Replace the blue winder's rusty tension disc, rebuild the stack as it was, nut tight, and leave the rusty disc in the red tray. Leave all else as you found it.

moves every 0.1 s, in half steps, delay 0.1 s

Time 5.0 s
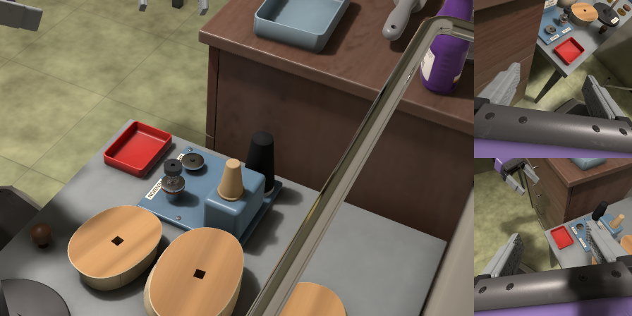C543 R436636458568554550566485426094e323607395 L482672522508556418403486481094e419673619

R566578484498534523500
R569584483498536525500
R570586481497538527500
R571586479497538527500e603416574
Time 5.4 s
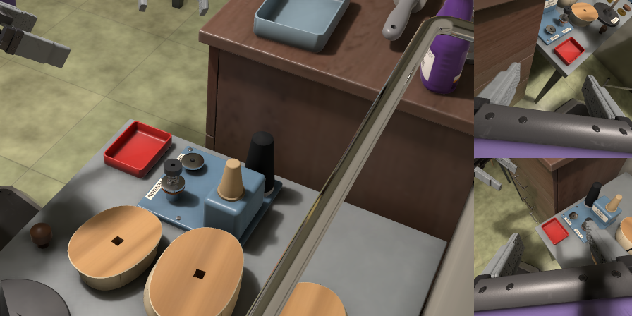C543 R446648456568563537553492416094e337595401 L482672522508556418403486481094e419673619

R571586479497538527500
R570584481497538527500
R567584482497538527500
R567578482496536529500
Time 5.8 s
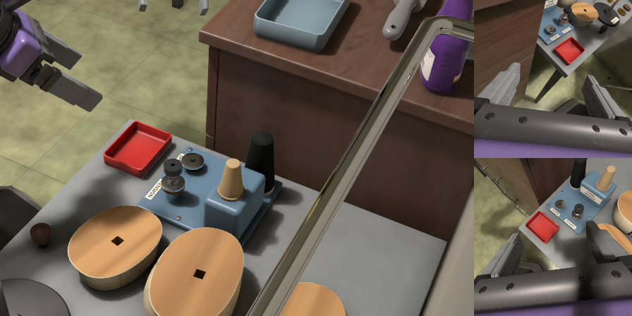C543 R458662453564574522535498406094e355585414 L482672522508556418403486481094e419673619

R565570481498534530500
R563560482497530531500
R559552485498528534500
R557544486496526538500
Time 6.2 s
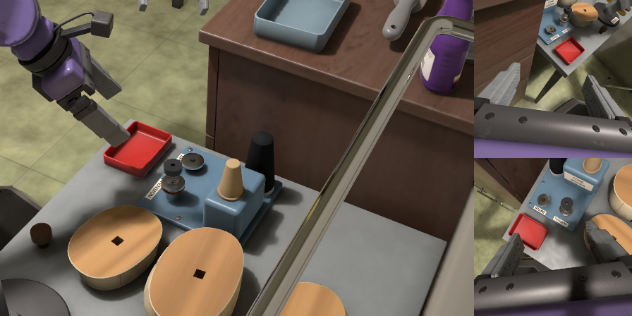C543 R468674450553584510517501402094e372588421 L482672522508556418403486481094e419673619

R556538488498524539500
R553534489497522540500
R553530489500520539500
R551532490499520541500
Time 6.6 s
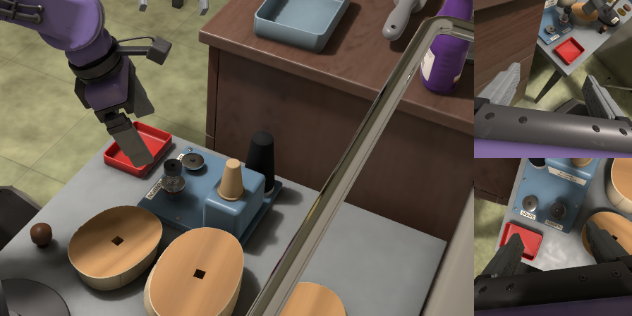C543 R478681448531595502502501400094e387596427 L482672522508556418403486481094e419673619

R548534491499520541500
R536542492498516539500
R524550495501510533500
R512550499500506524500
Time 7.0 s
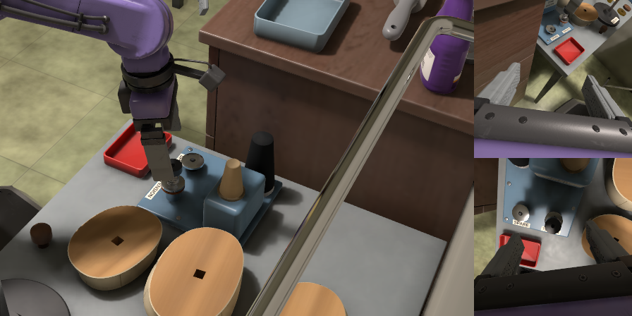C543 R485686447511599500493500400094e400610436 L482672523508556418403486481094e419673619

R503544499501502518500
R498528499
R497516501500500504500
hold
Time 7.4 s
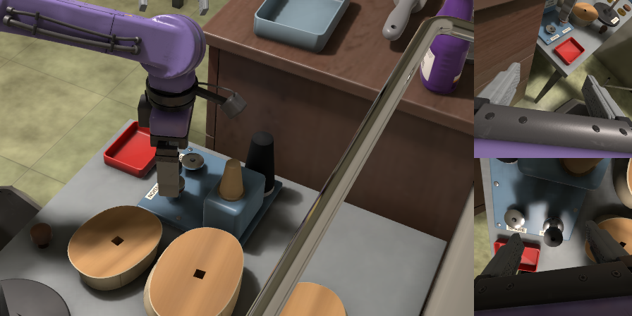C543 R485693447500600500492500400094e404618439 L482672522508556418403486481094e419673619

R500502500
hold
hold
hold
R498498499500500500460
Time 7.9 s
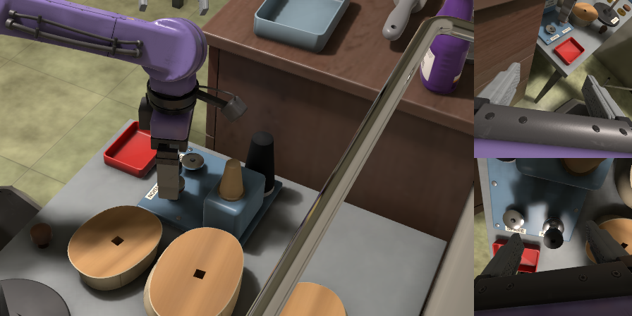C543 R485694447500600500491500400094e404618439 L482672522508556418403486481094e419673619

R498496499499500502460
R498496499499500502460
R500498500500500500460
R500500500500500500460
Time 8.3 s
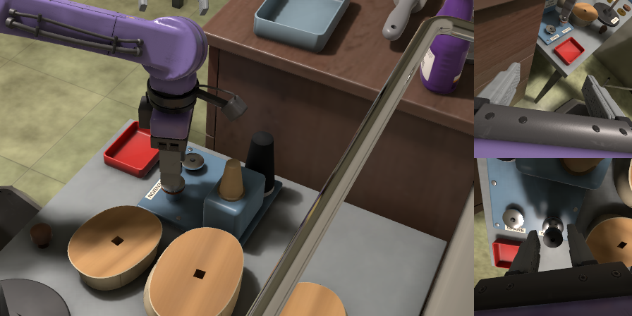C543 R485693446500600500491500400025e404618440 L482672522508556418403486481094e419673619

R500500500500494500490
R500500500500458500490
R500500500500418500490
R500500500500384500500
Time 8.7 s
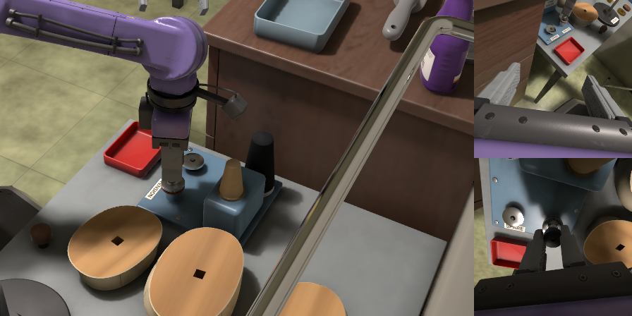C543 R485693446500600500517500401025e404618439 L482672522508556418403486481094e419673619

R500500500500372500500
R500500500502368501500
R500500500502368501500
R500500500502366501500
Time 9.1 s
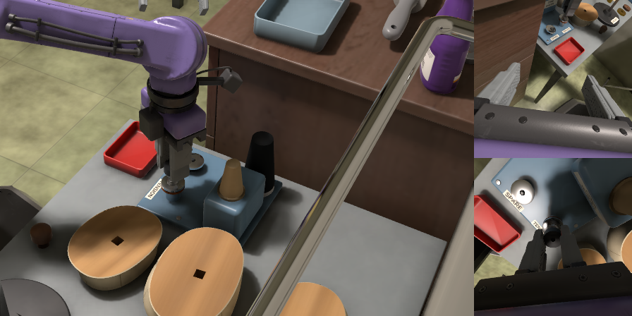C543 R485693446500600500573500432025e404619437 L482672522508556418403486481094e419673619

R500500500502368501500
R500500500502368501500
R500500500502368501500
R500500500502368501500
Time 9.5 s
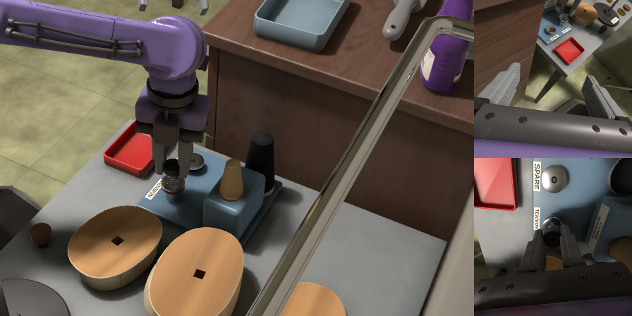C543 R485693446500600500600500499025e404621435 L482672522508556418403486481094e419673619

R500500500502368501500e503504499
R500500500500368500500
R500500500499374502500
R500500500499408502500
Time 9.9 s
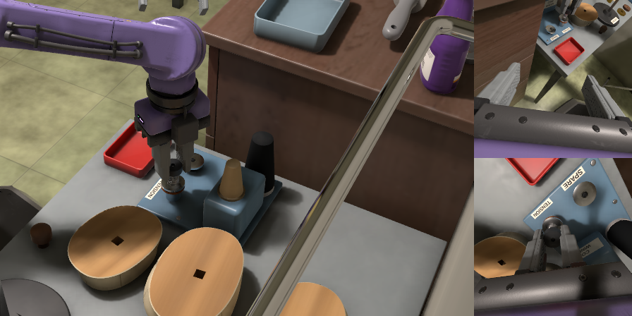C543 R485693446500600500574500567025e404621435 L482672522508556418403486481094e419673619

hold
R500500500499482502500
hold
hold
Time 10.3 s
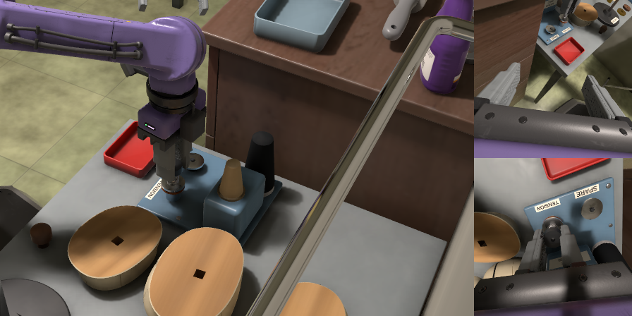C543 R485693446500600500557500582025e404621434 L482672522508556418403486481094e419673619

hold
R500500500500508500512
R500500500500522500500
R500500500499560502500
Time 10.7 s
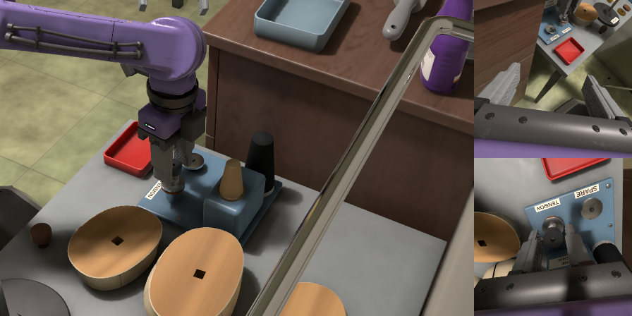C543 R485693447500600500560500580037e404621434 L482672522508556418403486481094e419673619

R500500500499600502500
R500500500499630502500
R498500499500644500500e501490507
R498500499500648500500
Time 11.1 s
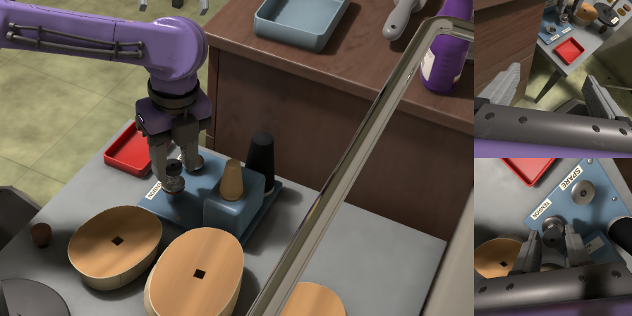C543 R485693447499600500595500530037e404621435 L482672523508556418403486481094e419673619

R498498499500648500500
R500500500500648500500
R500500500500648500500
R500500500498648499500
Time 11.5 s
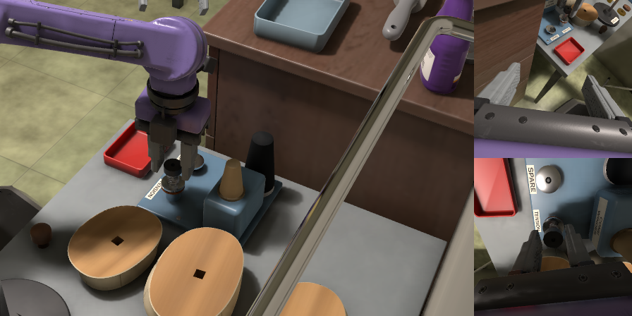C543 R485693447500600500586500449037e404620436 L482672522508556418403486481094e419673619

R500500500500648500500e500490511
R500500500500648500500
R500500500500648500500
R500500500500648500500
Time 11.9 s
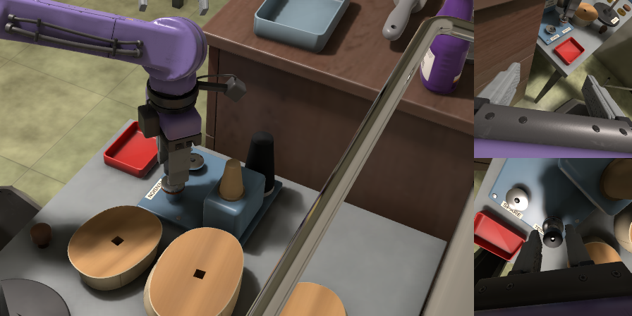C543 R485693446500600500510500400037e404619438 L482672523508556418403486481094e419673619

R500500500500648500500
R500498500500648500500
R500498500500648500500
R498500499499648502500
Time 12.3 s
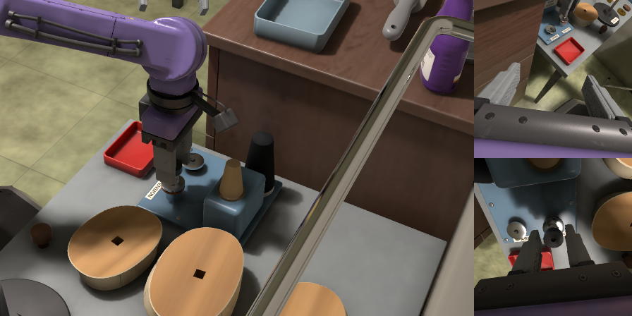C543 R485693446500600500433500426037e404618439 L482672522508556418403486481094e419673619

R498500499499648502500e500504496
R500500500500648500500
R500500500500648500500
R500500500500648500500
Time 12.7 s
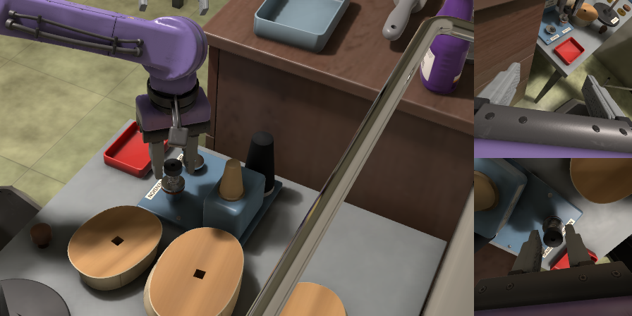C543 R485693446500600500400500500037e404618439 L482672522508556418403486481094e419673619

R500500500500648500500e501502498
R500500500500648500500
R500500500500648500500
R498500499500648500500
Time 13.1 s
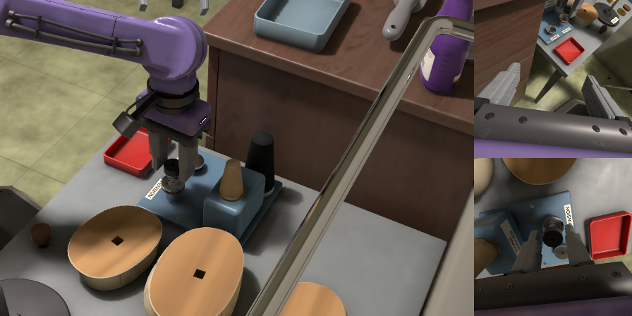C543 R485693446500600500433500574037e404618439 L482672522508556418403486481094e419673619

R500498500500642500500
R500500500500602500500
R500500500500558500500
hold
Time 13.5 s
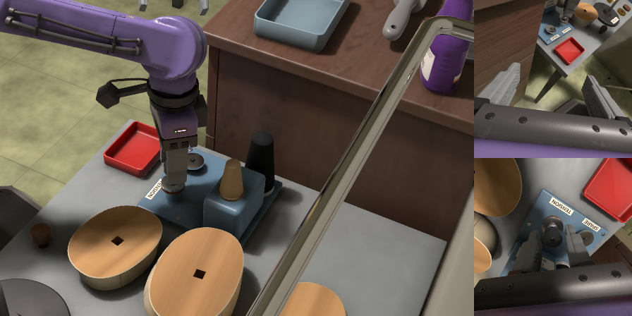C543 R485693447500600500481500598037e404617440 L482672523508556418403486481094e419673619

hold
hold
hold
R500500500500492500463
R500500500500478500500
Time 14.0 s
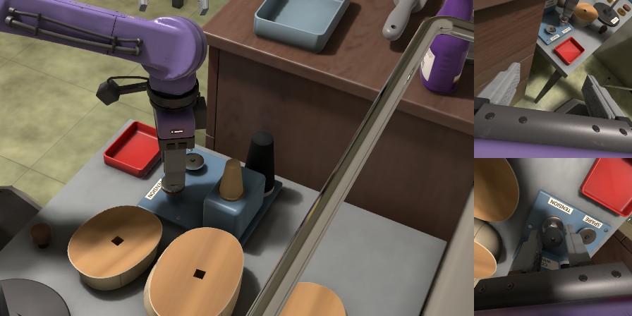C543 R485693446500600500481500598025e404617440 L482672522508556418403486481094e419673619

R500500500502440501500
R498500499502400501500
R498500499500368500500
R498500499500356500500
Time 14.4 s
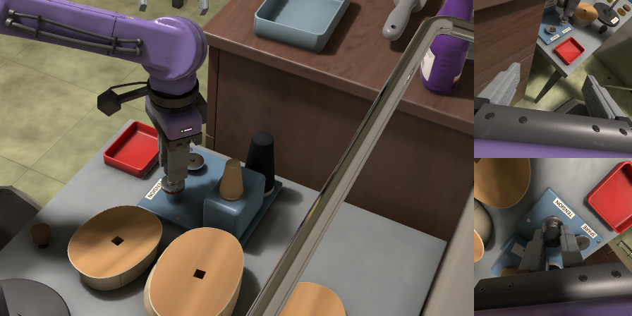C543 R485693447500600500433500574025e404618438 L482672523508556418403486481094e419673619

R498500499500352500500
R500500500500352500500e500506496
R500500500500352500500
R500500500500352500500
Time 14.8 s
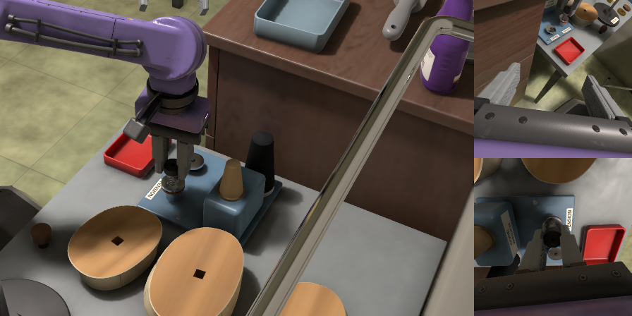C543 R485693447500600500401500511025e404619437 L482672522508556418403486481094e419673619

R500500500500352500500
R500500500500352500500
R500500500500352500500
R500500500500352500500
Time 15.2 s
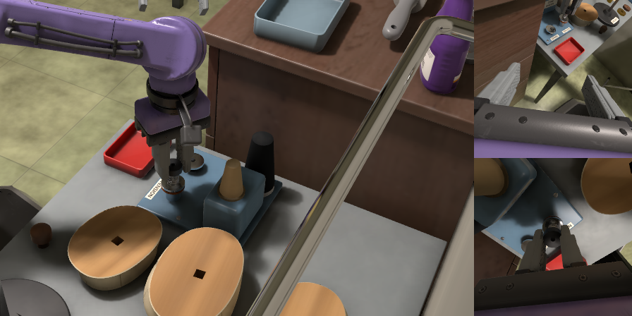C543 R485693447500600500425500434025e404620436 L482672522508556418403486481094e419673619

R500500500500352500500
R500500500500352500500e500502500
R500500500500352500500
R500500500500352500500
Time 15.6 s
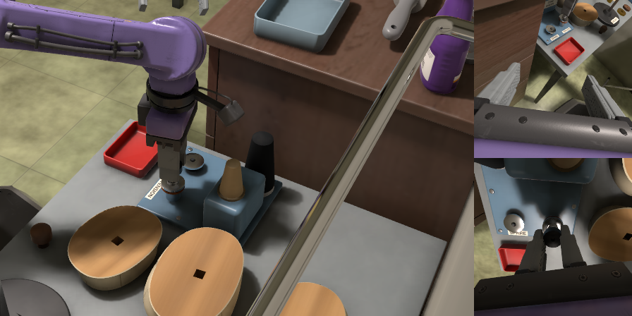C543 R485693446500600500509500400025e404621435 L482672522508556418403486481094e419673619

R500500500500352500500
R500500500500350500500
R500500500500352500500
R500500500500352500500
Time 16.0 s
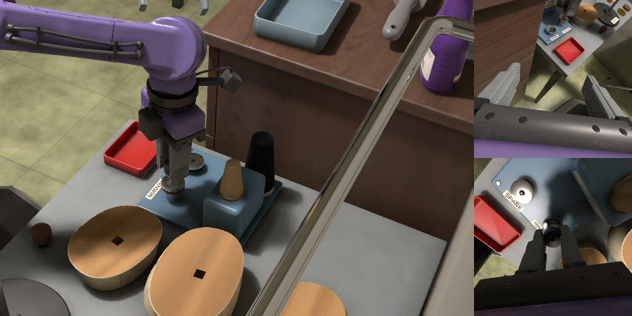C543 R485693446500600500574500432025e404622434 L482672522508556418403486481094e419673619

R500500500500352500500
R500500500500352500500
R500500500500350500500e502500501
R500500500500352500500
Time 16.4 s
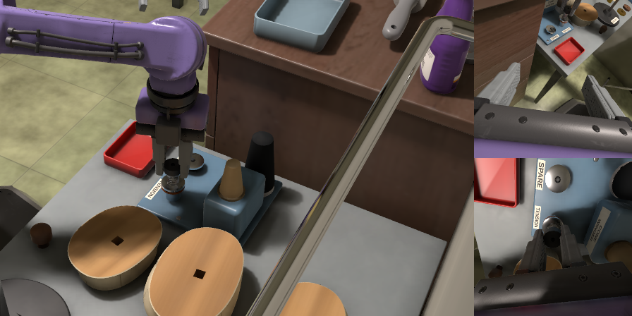C543 R485693446500600500598500519025e404623433 L482672522508556418403486481094e419673619

R500500500500352500500
R499500502500360500500
R499500502500398500500
R499500502500442500500
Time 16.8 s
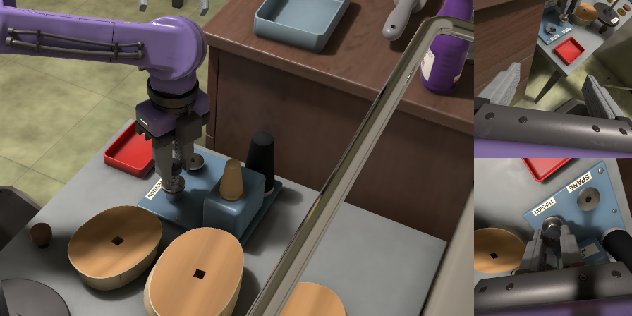C543 R485693446500600500565500576025e404623433 L482672522508556418403486481094e419673619

hold
hold
hold
hold
R500500500500508500512
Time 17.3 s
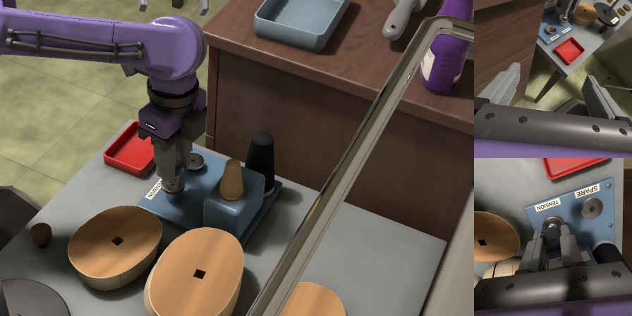C543 R485693446500600500557500582025e404623433 L482672522508556418403486481094e419673619

R500500500500522500500
R500498500500560500500
R498500499500600500500
R498500499500630500500
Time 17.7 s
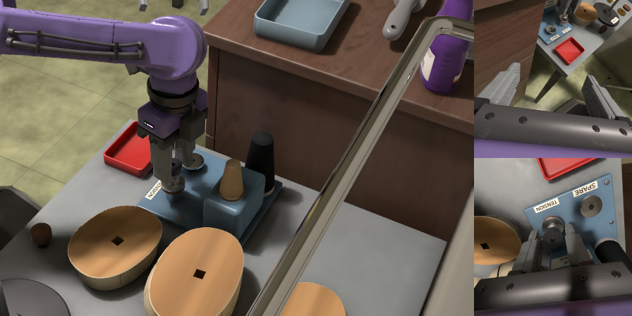C543 R485693447500600500571500571037e404623433 L482672522508556418403486481094e419673619

R500500500500644500500
R500498500500648500500e501492507
R500498500500648500500
R500498500500648500500
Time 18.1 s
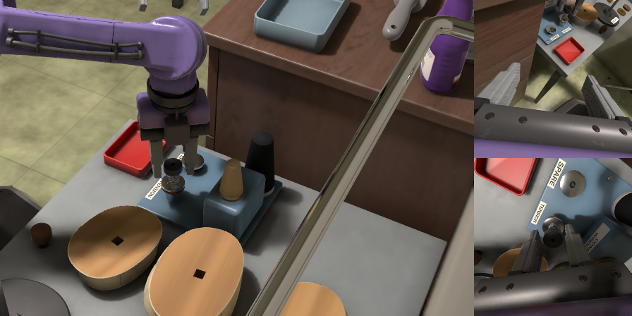C543 R485693447500600500600500499037e404622434 L482672522508556418403486481094e419673619

R500500500500648500500
R500500500500648500500
R501500498500648500500
R501500498498648499500
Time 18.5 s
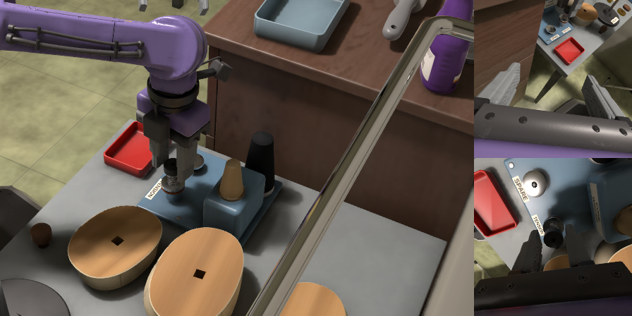C543 R485693447500600500558501419037e404622434 L482672522508556418403486481094e419673619

R501500498498648499500e503494508
R498500499500648500500
R498500499500648500500
R498500499500648500500
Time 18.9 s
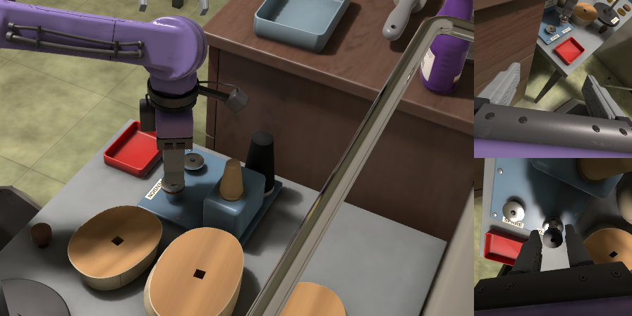C543 R485693446500600500489500401037e404621435 L482672522508556418403486481094e419673619

R500500500500648500500
R500500500500648500500e502492510
R499500502500648500500
R500500500499648502500
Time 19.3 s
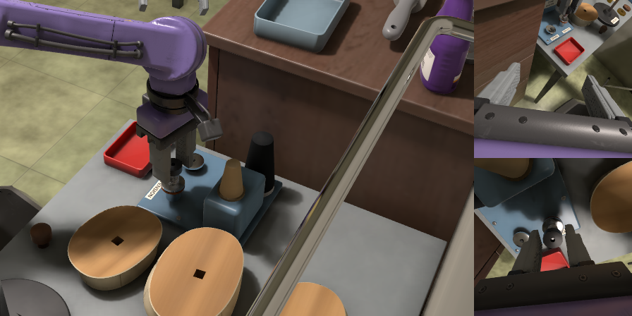C543 R485693446500600500413500450037e404620436 L482672522508556418403486481094e419673619

R500498500500648500500
R500498500500648500500
R500500500500648500500
R500500500500648500500
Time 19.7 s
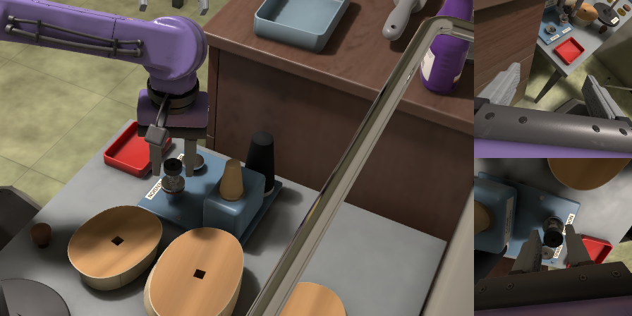C543 R485693446500600500402500521037e404619437 L482672522508556418403486481094e419673619

R500500500499648502500e502494516
R500500500500648500500
R498500499500640500500
R498500499500602500500
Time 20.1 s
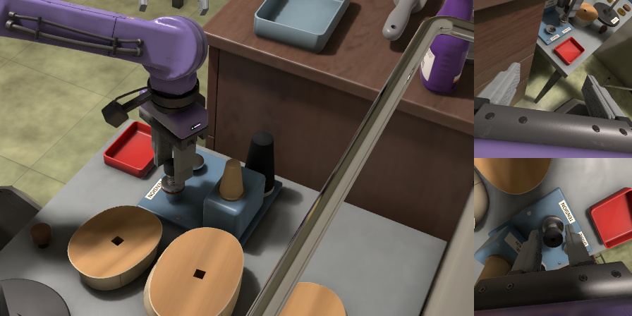C543 R485693447500600500450500587037e404618439 L482672522508556418403486481094e419673619

R498500499500556500500
hold
R500498500500504500500
R500500500
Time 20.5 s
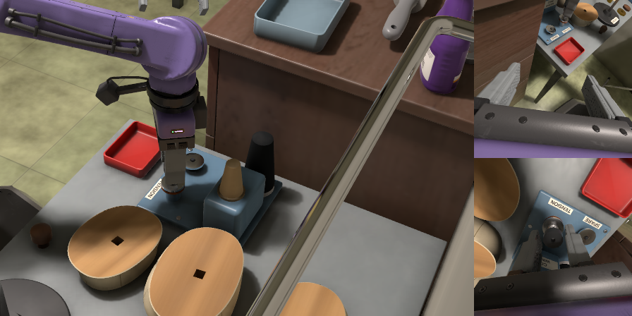C543 R485693446500600500482500598037e404617439 L482672522508556418403486481094e419673619

hold
R500500500500496500463
R500500500500490500500
R500500500500462500500
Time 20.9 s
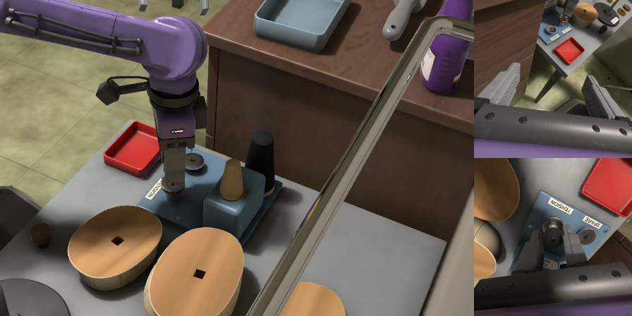C543 R485693446500600500480500598025e404617439 L482672522508556418403486481094e419673619

R500500500500420500500
R500500500500382500500
R500500500500360500500
R500500500500354500500
